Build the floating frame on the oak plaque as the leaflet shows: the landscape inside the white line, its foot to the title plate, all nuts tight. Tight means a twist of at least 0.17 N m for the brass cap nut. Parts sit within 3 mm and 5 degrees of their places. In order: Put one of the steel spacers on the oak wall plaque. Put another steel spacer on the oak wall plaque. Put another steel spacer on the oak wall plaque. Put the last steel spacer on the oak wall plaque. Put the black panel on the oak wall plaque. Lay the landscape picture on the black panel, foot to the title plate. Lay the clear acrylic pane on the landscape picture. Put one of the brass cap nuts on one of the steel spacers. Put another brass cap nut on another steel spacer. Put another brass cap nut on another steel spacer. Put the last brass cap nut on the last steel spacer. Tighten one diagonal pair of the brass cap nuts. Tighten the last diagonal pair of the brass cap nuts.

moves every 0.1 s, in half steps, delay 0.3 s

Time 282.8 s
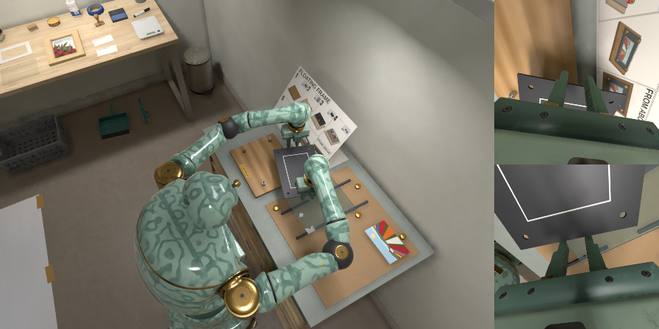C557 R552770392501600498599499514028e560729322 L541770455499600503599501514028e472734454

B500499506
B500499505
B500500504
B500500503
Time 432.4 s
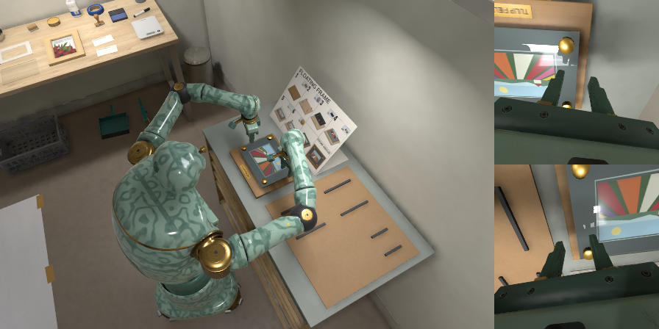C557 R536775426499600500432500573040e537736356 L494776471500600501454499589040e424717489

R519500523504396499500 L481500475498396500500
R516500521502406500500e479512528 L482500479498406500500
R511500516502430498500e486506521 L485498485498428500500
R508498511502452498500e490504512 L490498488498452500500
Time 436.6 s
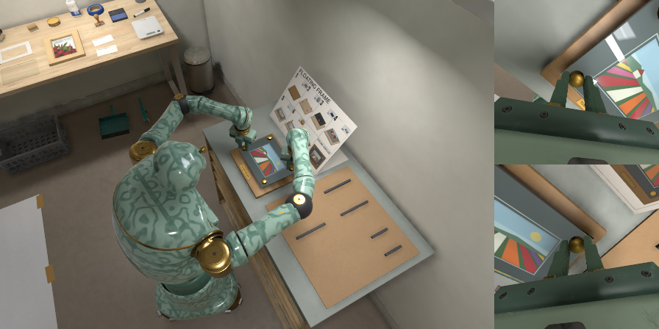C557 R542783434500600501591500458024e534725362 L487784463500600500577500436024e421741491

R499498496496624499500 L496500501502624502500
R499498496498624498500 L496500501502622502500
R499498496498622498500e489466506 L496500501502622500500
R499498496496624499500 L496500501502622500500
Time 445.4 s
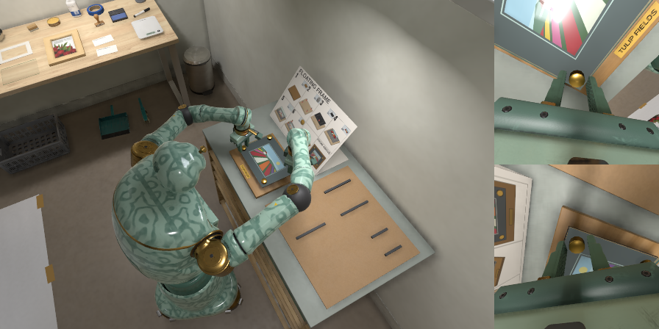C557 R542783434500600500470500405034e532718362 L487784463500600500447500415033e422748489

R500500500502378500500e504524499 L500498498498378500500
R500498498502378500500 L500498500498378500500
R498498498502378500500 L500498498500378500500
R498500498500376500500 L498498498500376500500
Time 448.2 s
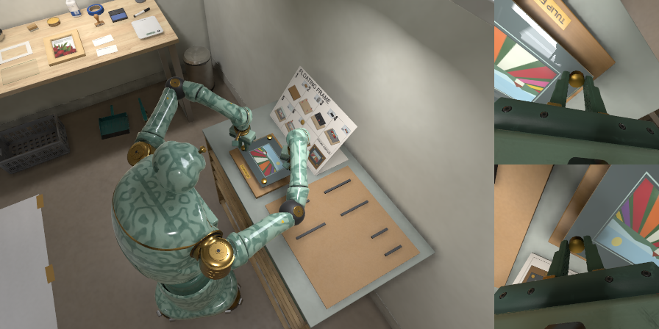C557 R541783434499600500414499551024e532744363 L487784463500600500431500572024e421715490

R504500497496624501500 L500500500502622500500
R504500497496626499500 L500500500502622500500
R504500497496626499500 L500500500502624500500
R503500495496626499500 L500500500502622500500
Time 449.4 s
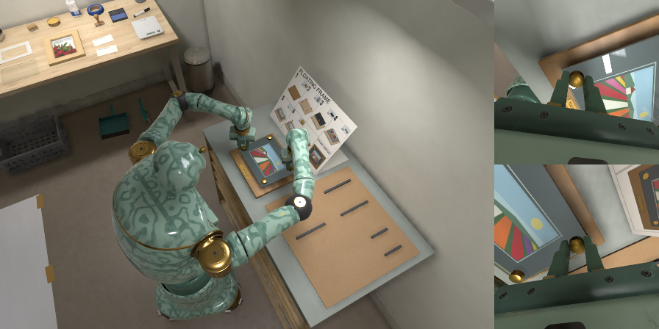C557 R542783434500600501600500502024e534730362 L487784463500600499597500476024e420734492

R501500494496626501500 L498500500502622500500
R501500494496626499500 L498500500502622500500
R499500496496626499500e489462506 L496500501502624500500
R499500496496624499500 L496500501502622500500
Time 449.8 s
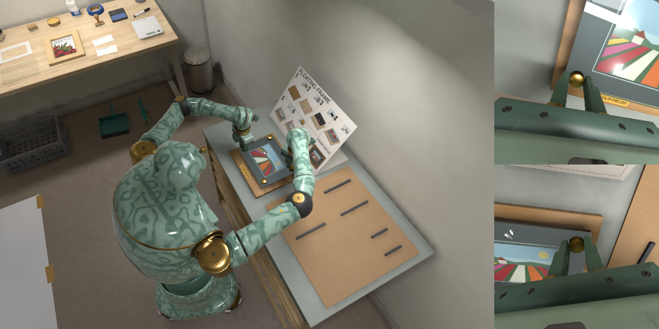C557 R542783434500600501555501417024e534723362 L487784463500600500531500405024e421743491

R499500496496626499500 L496500501502622500500e506542487
R501500496496616499500 L496500501502614500500
R501498496498574500500 L498500500502572500500
R501498496498530500500 L498500500502528500500
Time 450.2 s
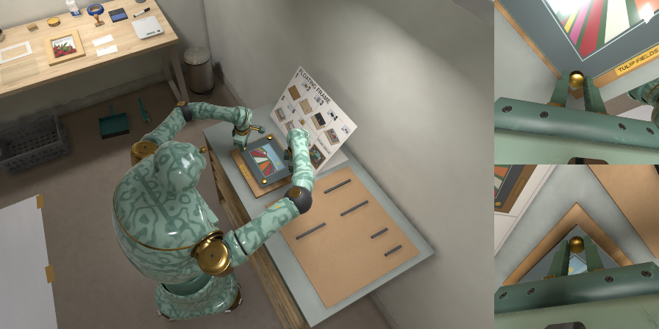C557 R542783434500600501479501402024e532718363 L487784463500600500454500411024e422748489

hold
hold
L498498500500500500500
hold
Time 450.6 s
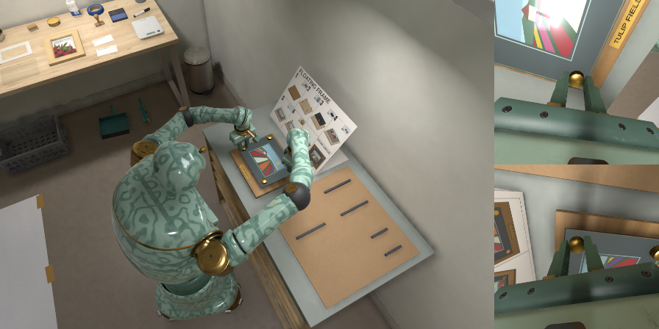C557 R542783434500600501431500428024e531714363 L487784463500600500415500448024e423754487

hold
hold
R502498498500452500514 L498500500502448500515
R500498498500402500510 L498500500500400500510
R500500498502380500500 L498500500500378500500
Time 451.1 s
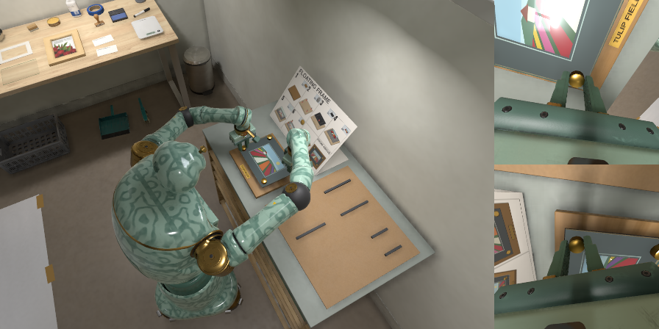C557 R542783434500600501431500428024e531714364 L487784463500600500414500449024e423754487

R500500498502380500500 L498498500500378500500
R500500498502378500500 L500498498500378500500e494468509
R500498500500378500500 L500498498498378498500
R498500500500380500500 L500498500498380498500
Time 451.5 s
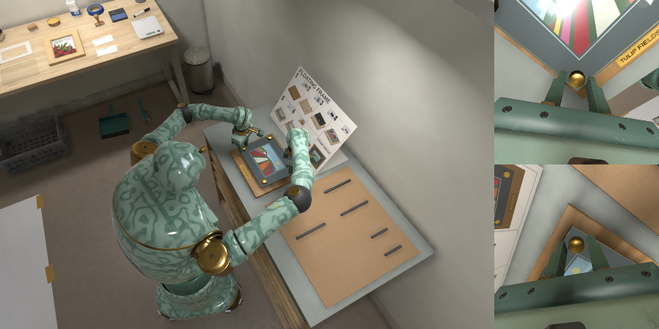C557 R542783434500600501491501400034e533720362 L487785463500600501466500406034e422746490

R498500500502380500500e504522499 L500498500500380500500
R500500498502380500500 L498498498500380500500
R500498498502378500500 L500498498500380498500
R498498498502378500500 L500498500498380498500
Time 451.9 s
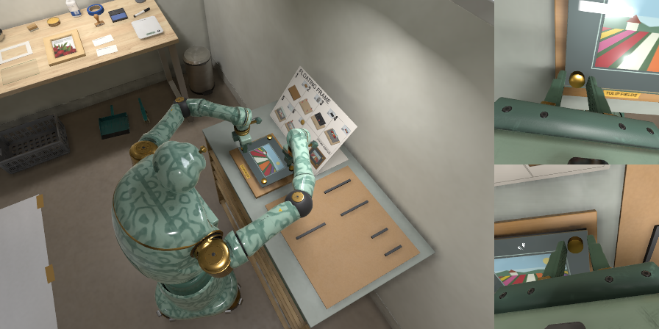C557 R542783434500600500563500423034e534725362 L487785463500600500542500409034e421741491

R498498500502380500500 L500498498498380500500
R500500500500380500500 L500498498498378500500
R500500500500378500500 L500498498498378500500
R498500498502378500500 L498498500498380500500
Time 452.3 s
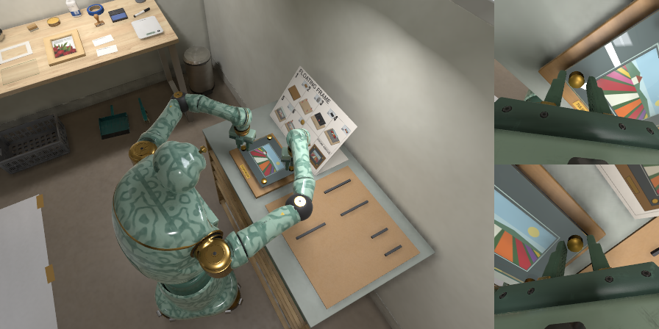C557 R542783434500600501599500511034e534731361 L487785463500600500599500485034e420732492

R498498498502380500500 L498498498500380500500
R500500498502380500500 L500498498500380500500
R500500500502380500500 L500498498498380500500
R500498500502380500500 L500498500498380498500
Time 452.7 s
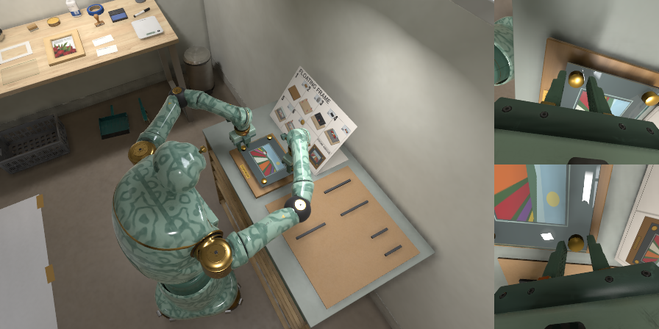C557 R542783433500600500554500584034e534737362 L487785463500600500574500567034e420725492

R498498500502378500500 L500498500500378498500
R498500498502380500500 L500498498498380500500
R498500498502380500500 L500498498498380500500
R500500500502380500500 L500498498498380500500
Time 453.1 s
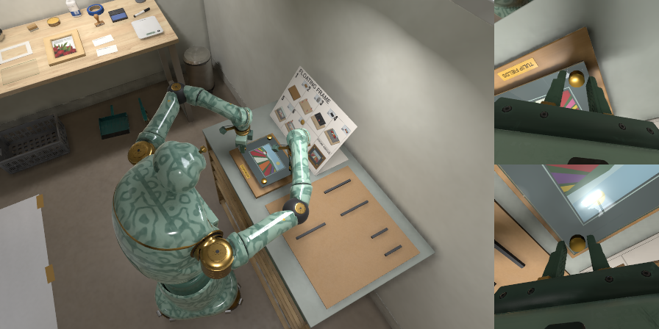C557 R542783434500600500469500595034e533742363 L487785463500600500494500600034e420718491

R500498500502378500500 L498498498500380500500
R500498500502378500500 L498498500500378500500
R498500498502396500466 L500498500500396498466
R500500498500476500500 L500498498500476498500
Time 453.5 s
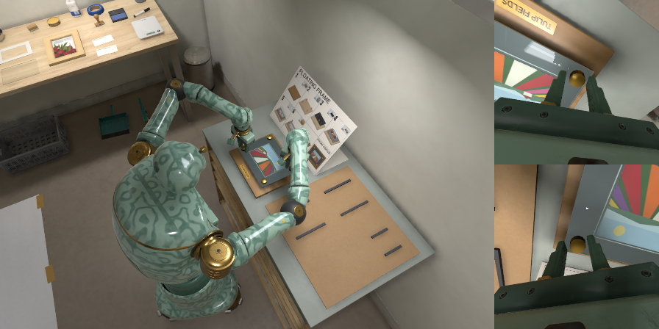C557 R542783434500600500407500537034e531747364 L487785463500600500419500559034e422711489

R500500498498562500500 L500498498500562500500
R500500498498606500500 L500498498500606500500
R500500498498616500500 L500498498500616500500
R502500498498618500500 L498498498500616500500
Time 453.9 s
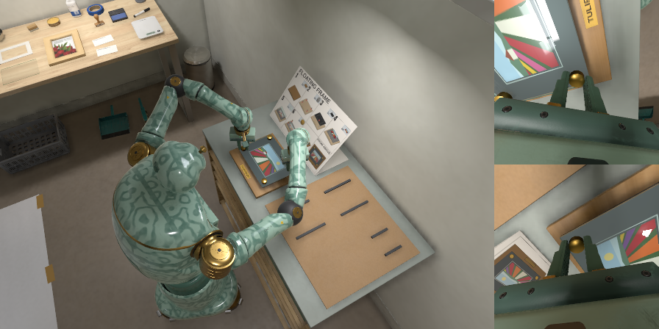C557 R542783434500600500400500495024e530748365 L487785463500600501402500520024e422709488

R502500498498616498500 L498498498502614500500
R502500498498616498500 L498498500502614500500
R502500498498616498500 L498498500502614502500
R504500497496616499500 L498498500502614502500
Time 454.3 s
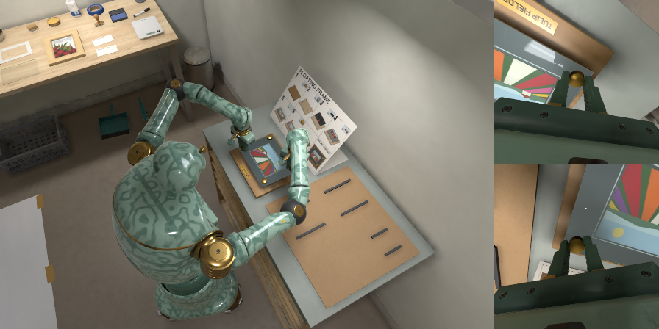C557 R542783434500600501421499562024e532744363 L487785463500600500440500580024e421715490

R503500495496616501500 L498498500502614502500
R503500495496616499500 L498498500502616500500
R503500495496618499500 L498498500502616500500
R503500495496618499500 L498498500502614500500
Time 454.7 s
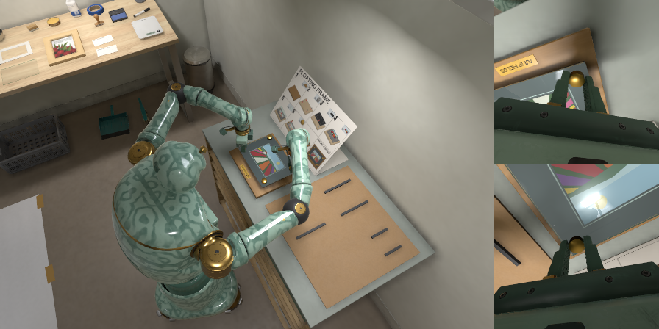C557 R541783434500600501504499600024e534738362 L487785463500600500530500596024e420723491

R503500495496616501500 L498498500504614499500
R503500493496616501500 L498498502504616499500
R501500494496616501500 L498498502502614500500
R501500494496616501500 L498498502502614500500
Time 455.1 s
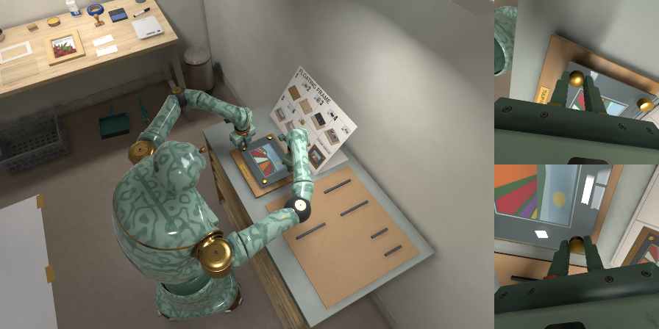C557 R542783434500600501577499563024e534733362 L487785463500600499591501542024e420730492

R501500494496616501500 L498498500502616500500
R501500494496618501500 L498498498502616500500
R501500494496618499500 L496500499502616500500
R502500498498618498500 L498500500502616500500
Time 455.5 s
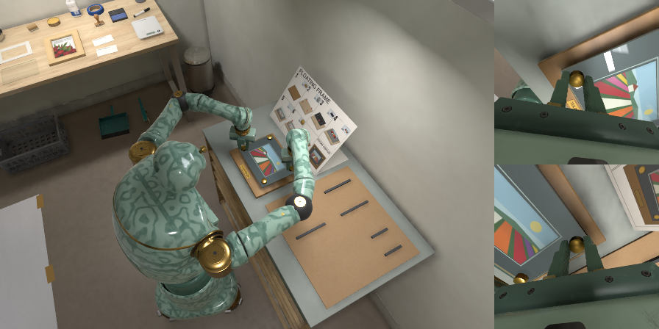C557 R542783434500600501599500486024e534728361 L487785463500600500592500461025e421736492

R504498499498618498500 L498500500502618500500e503540493
R504498497498618498500 L498500500500618500500
R504498497498620498500 L496502501502616502500
R502498498498620500500 L498502500502616502500
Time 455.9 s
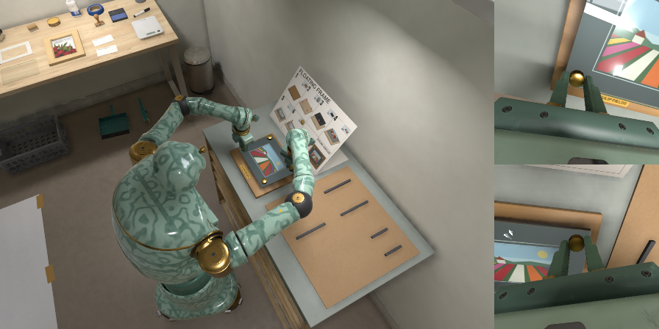C557 R541783434500600500564500423024e534724362 L487784463500600500542500409025e421740491

R504498497498610500500e490468502 L500502500500608500500
R502498498498570498500 L500500500500570500500
R500498498500530498500
L500500498
